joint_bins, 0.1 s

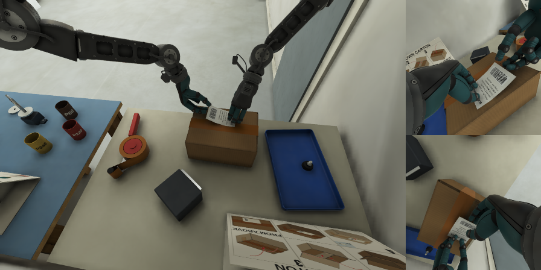R joints 26 33 -116 106 -14 -48 -123, 137 5 967, 39 82 -43, -19 -38 -90, 23, tips 15 28 125, 24 66 126, 7 65 126, -10 40 66. L joints -19 44 -60 103 -54 -24 88, 174 102 937, 5 -21 -98, -87 47 -14, 13, tips 15 -32 125, 21 -60 126, 4 -61 126, -12 -62 122. Torso joints 704. Base. Camera 636 -54 1482, -58 5 -81, 14 99 -4

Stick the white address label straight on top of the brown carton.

130 141 125 140 123 129 128 60 128 128 128 128 128 128 128 128 128 128 128 128 128 128 128 128 128 128 128 61 128 128 128 128 128 128 128 128 128 128 128 128 128 128 128 128
